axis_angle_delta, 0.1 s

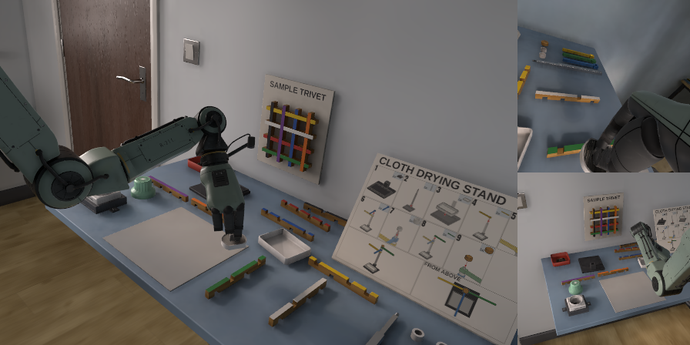R 570 -210 902, 15 -9 -98, -62 -79 -3, 0, tips 19 46 148, 22 65 150, 8 54 76, -13 51 68. Base. Camera -64 -728 1421, 74 54 -40, 62 -78 9

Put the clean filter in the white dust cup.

position: -0.6 6.6 -0.1; rotation: 0.00 0.00 1.00 16.0; thumb: 0.1 0.8 -0.3; index: 0.1 -0.8 -0.2; middle: 0.0 0.1 -0.1; ring: 0.0 0.1 0.0
base: 0.0 0.0 0.0
